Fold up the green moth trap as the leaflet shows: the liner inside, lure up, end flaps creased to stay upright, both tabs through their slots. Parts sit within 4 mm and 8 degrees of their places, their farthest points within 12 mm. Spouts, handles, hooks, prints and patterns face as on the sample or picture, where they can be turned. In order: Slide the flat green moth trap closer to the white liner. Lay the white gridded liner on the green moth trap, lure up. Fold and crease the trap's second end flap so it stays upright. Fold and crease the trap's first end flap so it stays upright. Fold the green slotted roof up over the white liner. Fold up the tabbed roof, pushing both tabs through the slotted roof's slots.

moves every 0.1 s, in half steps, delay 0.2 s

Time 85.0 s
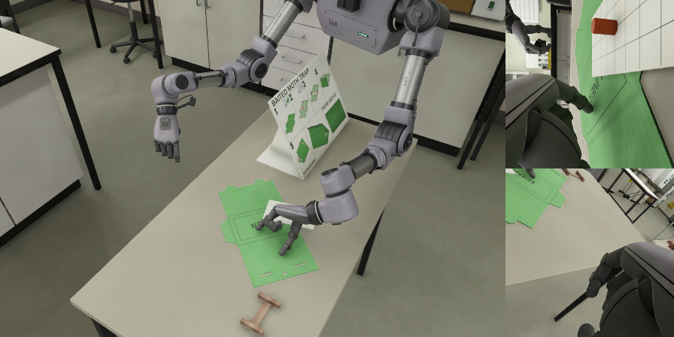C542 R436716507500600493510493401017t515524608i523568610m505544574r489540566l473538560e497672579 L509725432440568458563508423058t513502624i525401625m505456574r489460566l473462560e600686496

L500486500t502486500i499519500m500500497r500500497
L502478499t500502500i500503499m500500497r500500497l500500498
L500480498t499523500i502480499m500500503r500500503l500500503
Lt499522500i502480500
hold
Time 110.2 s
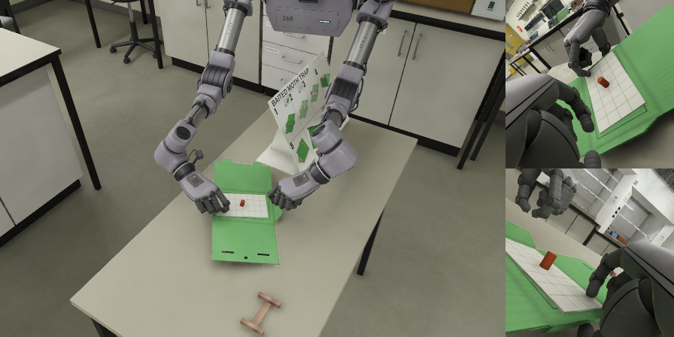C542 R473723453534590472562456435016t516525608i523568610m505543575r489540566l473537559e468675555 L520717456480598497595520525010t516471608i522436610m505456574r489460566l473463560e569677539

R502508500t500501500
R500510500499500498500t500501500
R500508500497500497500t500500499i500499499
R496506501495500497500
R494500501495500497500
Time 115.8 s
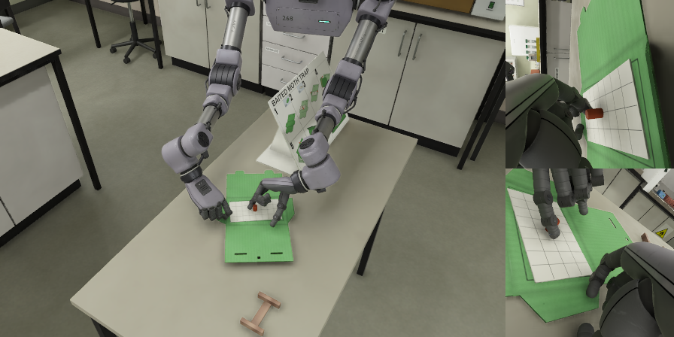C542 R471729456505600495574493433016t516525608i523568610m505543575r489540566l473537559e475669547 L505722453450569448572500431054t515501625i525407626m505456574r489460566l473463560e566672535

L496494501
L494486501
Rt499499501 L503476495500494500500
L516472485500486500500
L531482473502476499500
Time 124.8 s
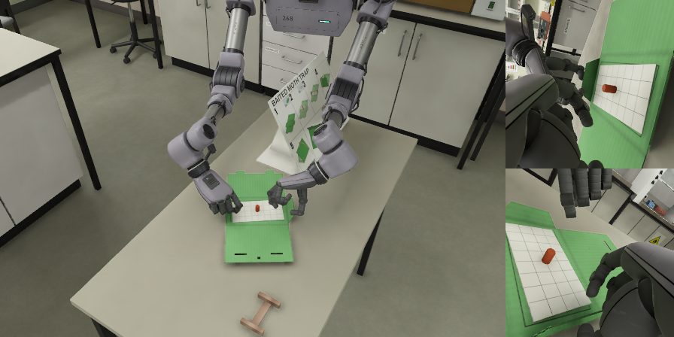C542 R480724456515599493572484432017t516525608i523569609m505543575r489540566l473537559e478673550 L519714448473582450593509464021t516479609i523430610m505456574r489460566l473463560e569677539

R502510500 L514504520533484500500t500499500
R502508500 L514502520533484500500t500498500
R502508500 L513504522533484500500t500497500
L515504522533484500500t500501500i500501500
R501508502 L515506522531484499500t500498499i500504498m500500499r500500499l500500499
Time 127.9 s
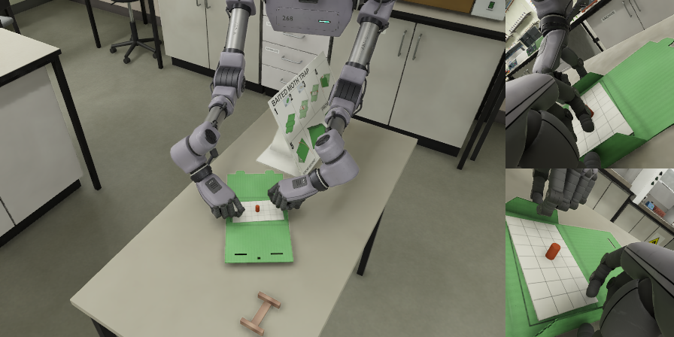C542 R481727456515598492572483432016t516525608i523569609m505543574r489540566l473537559e479673550 L520723461475597499597525504011t515472609i522436609m505457574r489460567l473463560e572677538

Rm500501503 Lt500498499
Rm500499501
Rm500498500
Rt500499501m500498499
Rm500499498 L498502501
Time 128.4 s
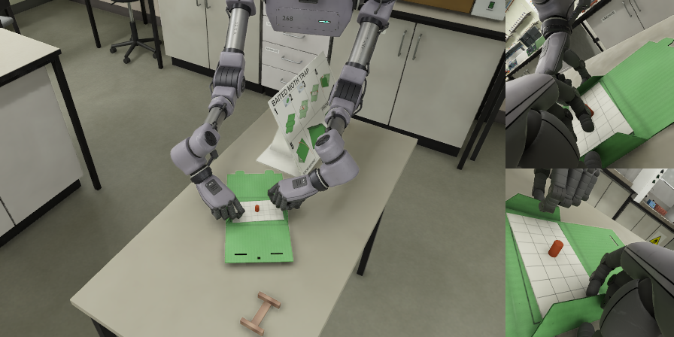C542 R481729456515599493572484432017t516525608i523569609m505545581r489540566l473537559e478672549 L520723461475597499597525504011t515472609i522436609m505457574r489460567l473463560e572677538

R501498502t499498501 L492504500501500504500
R501496502m500500498 L484508500500500508500
Rm500500497 L482510500
Rm500500497 L482510500
Rm500500497 L484512500500500498500t501500500
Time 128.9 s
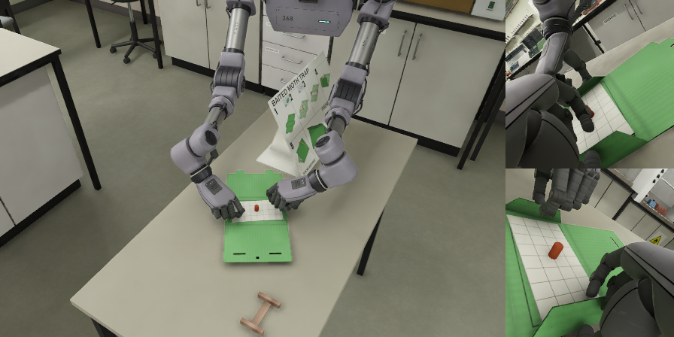C542 R481728456515599493572484432018t515523609i523569609m505543578r489540566l473537559e479672549 L518724461473596499596527504010t515471608i522436609m505457574r489460567l473463560e572677537

Rt501501499m500501497 L488512499501500496500
Rt501502499m500501497 L494512501499500496500
L496512501499500496500
Rt502503499 L498508501501500496500
L498508501t499501501
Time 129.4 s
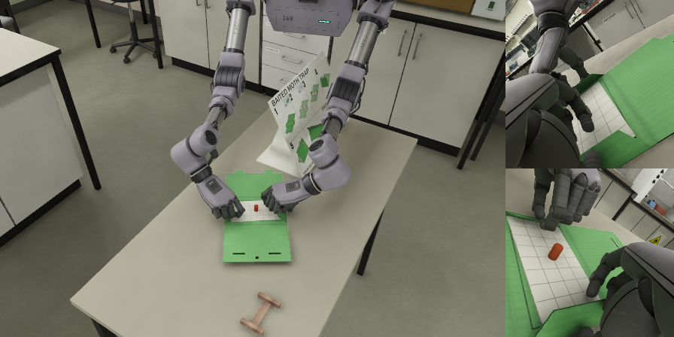C542 R481728456515599493572484432019t515522609i523569609m505544573r489540566l473537559e478672549 L515727461474597499597526503010t516471607i522436609m505457574r489460567l473463560e569675536

Rt502504499 Lt499501502
hold
Rt502505498m500500501 Lt499501503
hold
Rt502505498 Lt498502503
Rt502505498m500500501 L498508501500500500500t498502504
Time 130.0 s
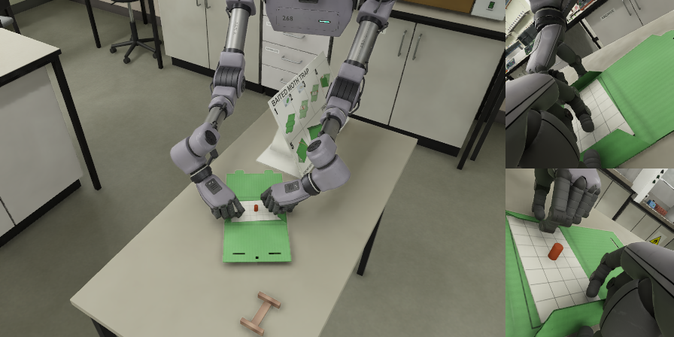C542 R481728456515599493572484432019t515523609i523569609m505544573r489540566l473537559e478672549 L515727461476597499597524504010t516471607i522436609m505457574r489460567l473463560e569674536

Rm500500501
Rt502506498m500500501
Lt497503504
Rt503506498m500499501
L500508502
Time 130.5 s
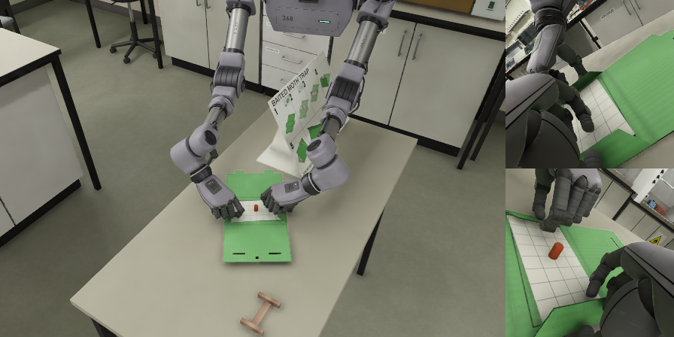C542 R481728456515599493572484432018t515524608i523569609m505544574r489540566l473537559e478672549 L515727461476597499597524504009t517471607i522436609m505457574r489460567l473463560e569674536

L500498502499500506500t496503504
R502496499 L503488503500500510500t496504504
R500496500 L510480502
R496496499 L516476500
R488492499 L518472500499500498500t500499500
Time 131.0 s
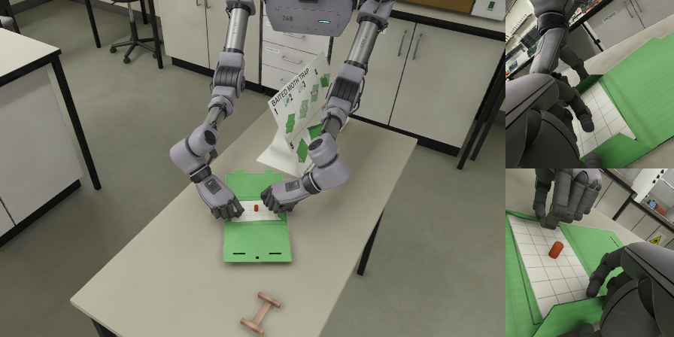C542 R480728456515599493572484432015t516526608i523569609m505543575r489540566l473537559e478672549 L515725461473596499596527503012t514473610i522436609m505457574r489460567l473463560e570675537

R485480501t500501500 L516472500500500492500t501499499
R488460499t498497501m500500499 L515472499501500488500t502497497
R494448501t498495502 L513476499501500488500t502498497
R498462500 L508486500500500492500
hold
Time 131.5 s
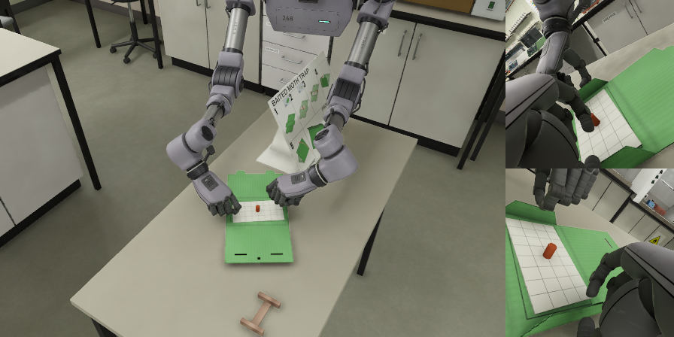C542 R478722456515599493572484432013t517528607i523569609m505543574r489540566l473537559e477672550 L520718461478597499597522504012t514473610i522436609m505457574r489460567l473463560e570676538

Lt501500500
R500500500
Rt500498500i500502500 L500498498t500502500i500497500
R492498506501500502500t500494500i501505500 L509498496501500496500t500506500i501494500
R485498513503500505500t500491501i501508500 L522498493501500494500t500509500i501491500
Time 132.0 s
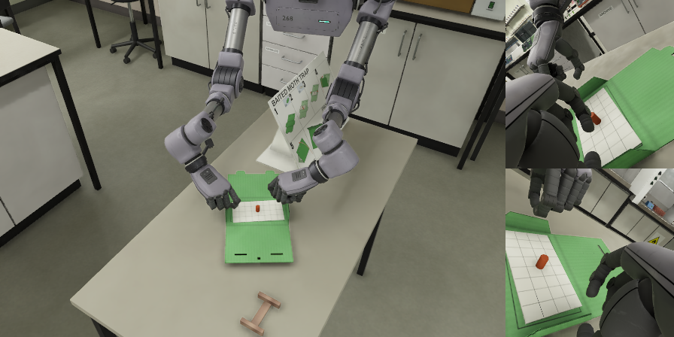C542 R478719456515599493572484432017t516524609i523569609m505543574r489540566l473537559e477673550 L520717461480598499598520504011t516472609i523435609m505457574r489460567l473463560e569676538

R479496520504502507500t500490504i501510504 L529500491500500490500t500511500i501490500
R478496523506502510500t500490508i501509508 L536500488500500490500t500511504i501489504
R473496524506504510500t500489512i501511513 L536498486501500488500t500511509i501491508
R474496522506504510500t500490512i501511512 L538498487501500488500t500511513i501489513
R474496522506502510500t500491507i501507507 L536498486501500488500t500511511i501493511
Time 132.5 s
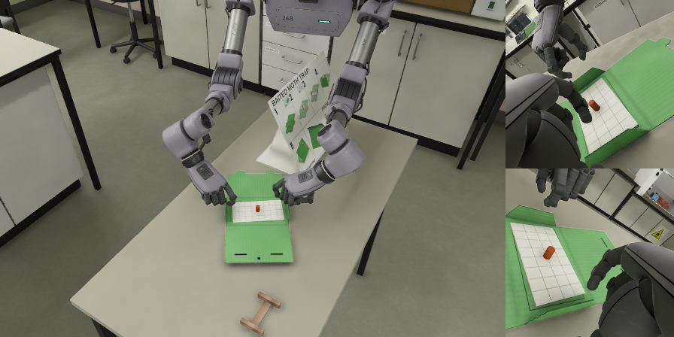C542 R473718461509600496571491430039t516509617i524584618m505543574r489540566l473537559e476675553 L528717459488599500599512504034t515487613i524419614m505457574r489460567l473463560e572675535

R474494522506502510500i501505503 L536500486501500488500t500509507i501492507
R473496524506502510500 L538498487499502487500i500494503
R476498523504502509500t499498500 L536500488499502487500
R481510520504502507500 L532508487500500490500t500501500
R486522515503502505500t500499500 L527518490502500490500
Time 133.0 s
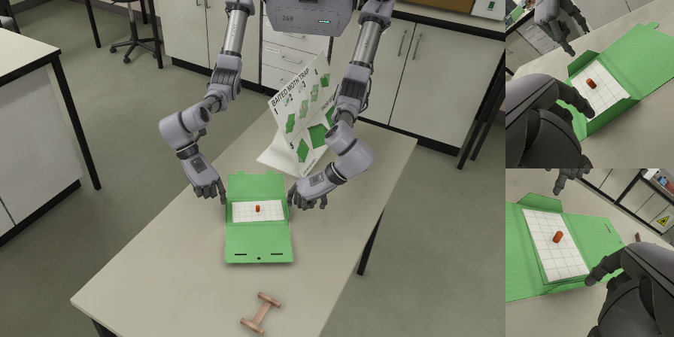C542 R466717467500600501570500428053t515500624i525594626m505543574r489540566l473537559e475678556 L538716455499600500600501503053t515500625i525407626m505457574r489460567l473463560e575673532

R494528509 L516526494
R497528503501500502500 L505530497499500498500
R500522500 L498526500
R502516499 L498520500
R502510499 L498512500
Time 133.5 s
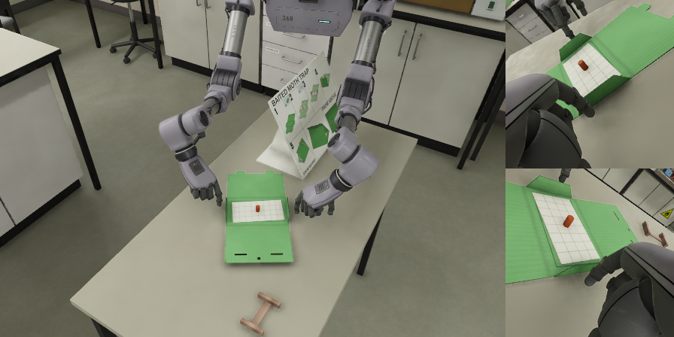C542 R464722470497600503569504428054t515500624i525594626m505543574r489540566l473537559e475680558 L542722454503600500600497503054t515500624i525406626m505457574r489460567l473463560e576672530

R500506500 L500508500
R500502500
hold
hold
hold
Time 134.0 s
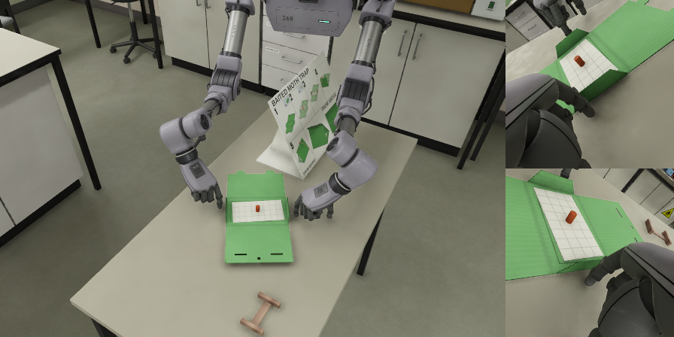C542 R464724469497600503569504428054t515500624i525594626m505543574r489540566l473537559e475680558 L542724454503600500600497503054t515501624i525406626m505457574r489460567l473463560e576672530

hold
R499500498
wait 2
R500498500
hold
L500500502
R507500496 L496498507
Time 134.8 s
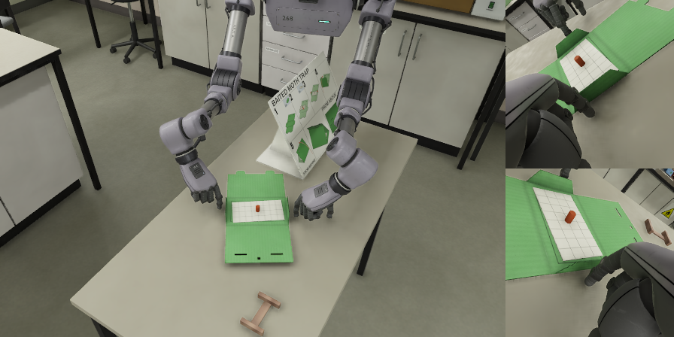C542 R464724469497600503569504428054t515500624i525594626m505543574r489540566l473537559e475679558 L542724454503600500600497503054t515501624i525406626m505457574r489460567l473463560e576672530

R514500493 L492496515
R517500496 L489496518
R515500499 L487496518
L483496510
L480494505
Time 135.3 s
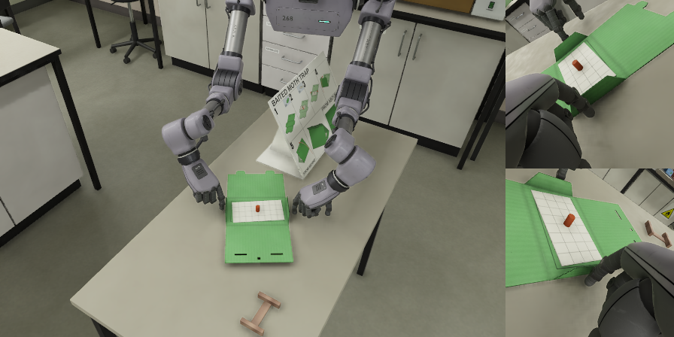C542 R466724468497600503569504428054t515500624i525594626m505543574r489540566l473537559e476679557 L540724456503600500600497503054t515501624i525406626m505457574r489460567l473463560e575674533

L477492501
L475492500
L476498498
Ri500500499 L476502498
L482506500
